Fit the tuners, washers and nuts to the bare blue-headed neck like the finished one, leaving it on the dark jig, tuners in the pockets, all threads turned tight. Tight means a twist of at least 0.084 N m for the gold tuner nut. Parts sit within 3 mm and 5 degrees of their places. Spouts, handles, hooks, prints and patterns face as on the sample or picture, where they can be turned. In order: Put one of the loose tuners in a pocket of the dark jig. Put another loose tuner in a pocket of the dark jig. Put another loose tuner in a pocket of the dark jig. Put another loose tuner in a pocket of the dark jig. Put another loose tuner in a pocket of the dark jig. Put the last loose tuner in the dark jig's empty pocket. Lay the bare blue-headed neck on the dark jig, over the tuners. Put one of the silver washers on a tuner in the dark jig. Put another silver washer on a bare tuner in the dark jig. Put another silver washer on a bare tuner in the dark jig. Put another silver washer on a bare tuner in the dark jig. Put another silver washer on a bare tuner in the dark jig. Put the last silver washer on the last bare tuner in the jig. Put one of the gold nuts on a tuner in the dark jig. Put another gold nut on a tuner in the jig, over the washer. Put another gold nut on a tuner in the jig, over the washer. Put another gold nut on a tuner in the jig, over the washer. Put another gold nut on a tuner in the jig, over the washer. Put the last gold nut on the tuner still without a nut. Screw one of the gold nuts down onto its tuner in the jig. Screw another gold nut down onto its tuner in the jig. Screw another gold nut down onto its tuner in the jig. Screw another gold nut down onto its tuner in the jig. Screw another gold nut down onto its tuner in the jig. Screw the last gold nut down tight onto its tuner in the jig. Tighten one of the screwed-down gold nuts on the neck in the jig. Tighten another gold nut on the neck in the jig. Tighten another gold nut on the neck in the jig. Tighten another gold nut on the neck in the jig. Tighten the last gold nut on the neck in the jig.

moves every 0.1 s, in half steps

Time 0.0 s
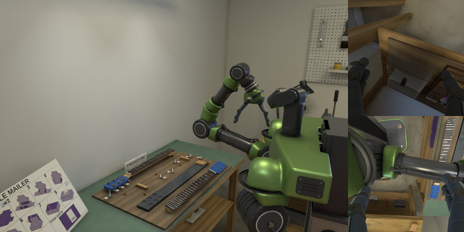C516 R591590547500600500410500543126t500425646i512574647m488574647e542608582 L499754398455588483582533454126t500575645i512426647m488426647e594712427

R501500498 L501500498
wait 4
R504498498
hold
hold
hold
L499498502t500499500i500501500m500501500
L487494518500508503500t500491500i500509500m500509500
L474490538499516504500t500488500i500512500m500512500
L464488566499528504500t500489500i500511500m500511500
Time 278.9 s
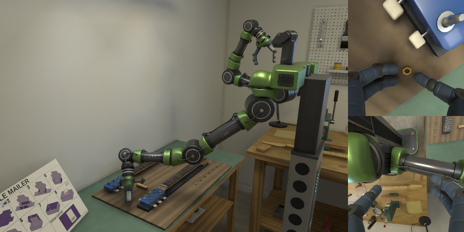C516 R640531671512598487419517555090t500446646i512553647m488553647e600559710 L445700550501600493519493402024t500521629i512480631m488480631e527632559

Lt500495500i500505500m500505500
hold
Lt500495500i500505500m500505500
Lt500495500i500505500m500505500
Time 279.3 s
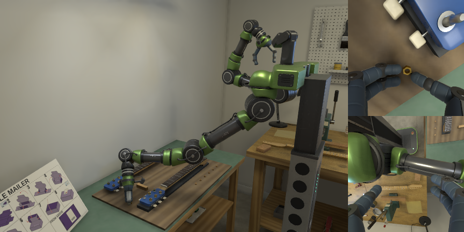C516 R640531671512598487419517555090t500446646i512553647m488553647e600559710 L445700550501600493519493402014t500516629i512485631m488485631e527632559

Lt500495500i500505500m500505500
Lt500495500i500505500m500505500
Lt500495500i500505500m500505500
Lt500501500i500500499m500505500
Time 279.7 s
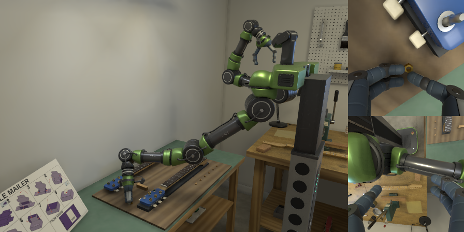C516 R640531671512598487419517555090t500446646i512553647m488553647e600559710 L445700550501600493519493402002t500510629i512490631m488491631e527632559

Li500499500m500505500
Lt500499499i500501499m500500499
Lt500495498i500503499m500500498
Lt500495500i500505500m500502500
Lt500496501m500503501
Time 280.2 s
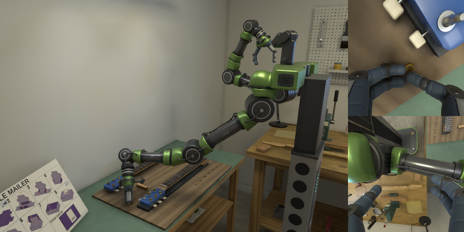C516 R640531671512598487419517555090t500446646i512553647m488553647e600559710 L445700550501600493519493402000t500508628i512492630m488493630e527632559

Lt500497501i500504501
Lt500499499i500501499m500501499
Lt500496498i500503499m500503499
hold
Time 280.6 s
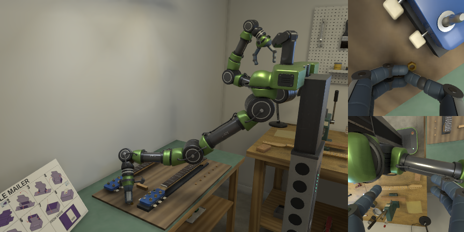C516 R640531671512598487419517555090t500446646i512553647m488553647e600559710 L445700550501600493519493402000t500506629i512495630m488496630e527632559

Lm500503499
Lm500502499
Lt500498499
hold
L506496499t500499500i500501500m500501500
hold
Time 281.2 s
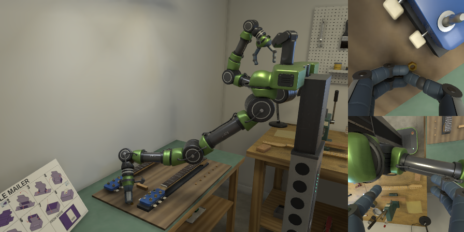C516 R640531671512598487419517555090t500446646i512553647m488553647e600559710 L445700550501600493519493402000t500505629i512495630m488496631e527632559

hold
Lm500501499
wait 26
Lt500500499i500500499m500500499
Lt500505500i500495500m500495500
Lt500512500i500489500m500490500
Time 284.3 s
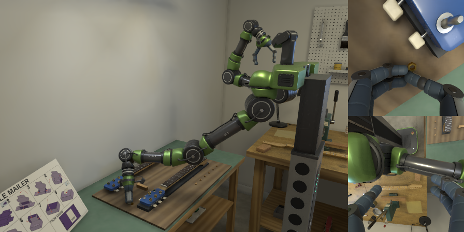C516 R640531671512598487419517555090t500446646i512553647m488553647e600559710 L446699550501600493519493402000t500508629i512493630m488493630e527633559

Lt500514500i500486500m500485500
Lt500511500
hold
hold
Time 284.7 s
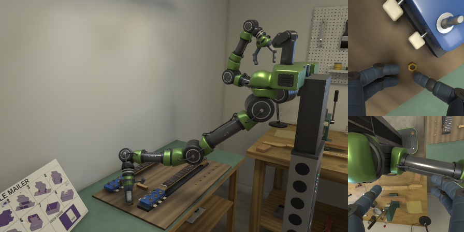C516 R640531671512598487419517555090t500446646i512553647m488553647e600559710 L446699550501600493519493402023t500521629i512481630m488480630e527633559

hold
L503494500
L503488500
L503480500
L503476500
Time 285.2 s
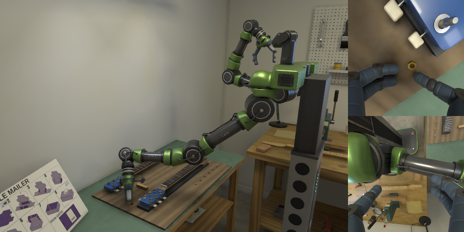C516 R640531671512598487419517555090t500446646i512553647m488553647e600559710 L446698550501600493519493402024t500521629i512480630m488480630e527633559

L503476500
L503482500
hold
hold
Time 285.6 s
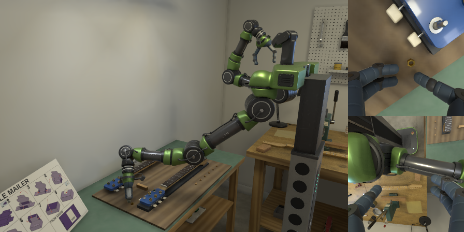C516 R640531671512598487419517555090t500446646i512553647m488553647e600559710 L446696550501600493519493402024t500521629i512480630m488480630e528633559

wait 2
L505498496
L509498494
L513498492
L516498492501500498500
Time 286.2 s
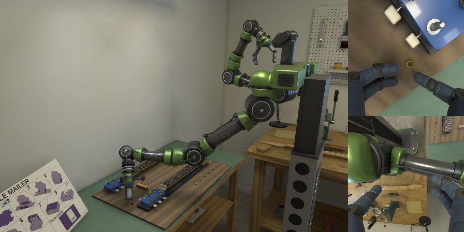C516 R640531671512598487419517555090t500446646i512553647m488553647e600559710 L446695549501600493519493402024t500521629i512480630m488480630e528634558

L516500492
L512506494
L507510498
L503512500
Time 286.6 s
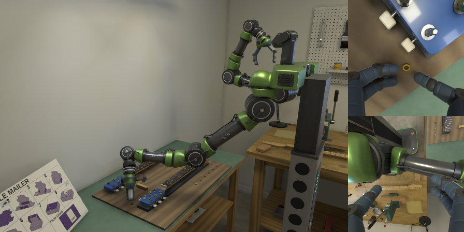C516 R640531671512598487419517555090t500446646i512553647m488553647e600559710 L448696548502600494519494402024t500521629i512480630m488480630e530636558

L503512500
L503512500
L503512500
L503512500
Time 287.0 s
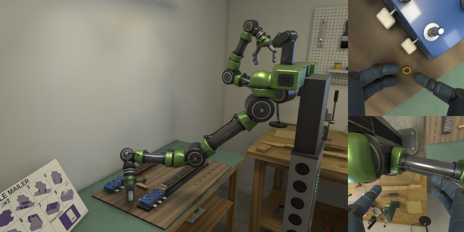C516 R640531671512598487419517555090t500446646i512553647m488553647e600559710 L448699548502600494519494402024t500521629i512480630m488480630e530636558

L503510500
hold
L503498500
Li500499501m500500501
hold
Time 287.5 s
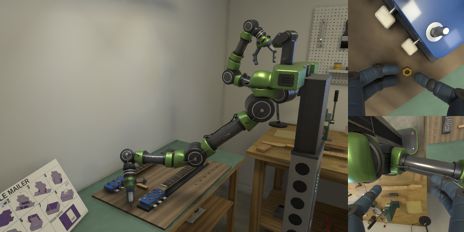C516 R640531671512598487419517555090t500446646i512553647m488553647e600559710 L448700548502600494519494402024t500521629i512480630m488480630e529635558

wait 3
Lt500499500i500501500
Lt500495500i500505500m500505500
hold
Lt500495500i500505500m500505500
Lt500495500i500505500m500505500
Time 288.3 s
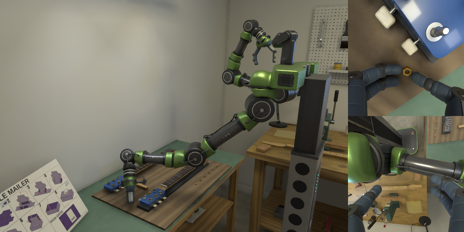C516 R640531671512598487419517555090t500446646i512553647m488553647e600559710 L448700548502600494519494402014t500516629i512485630m488484630e529636558

Lt500495500i500505500m500505500
Lt500495500i500505500m500505500
Lt500501500i500500499m500505500
Lt500501500i500499500m500505500
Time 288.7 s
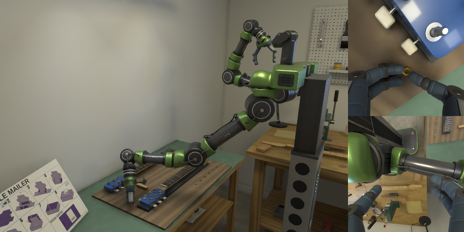C516 R640531671512598487419517555090t500446646i512553647m488553647e600559710 L448700548502600494519494402006t500512630i512488631m488490631e529636558

Lm500505500
Lt500499500m500500499
Lt500497499i500502499m500500499
L503500500t500496498i500503499m500500499
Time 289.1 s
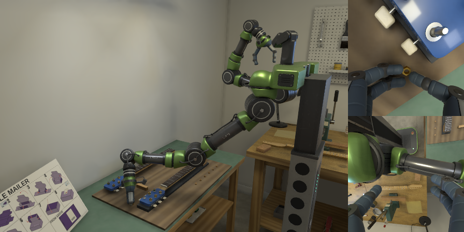C516 R640531671512598487419517555090t500446646i512553647m488553647e600559710 L448700548502600494519494402005t500513629i512487631m488493630e529636558

hold
Li500504499m500501500
hold
Lm500501500
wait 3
L501492498
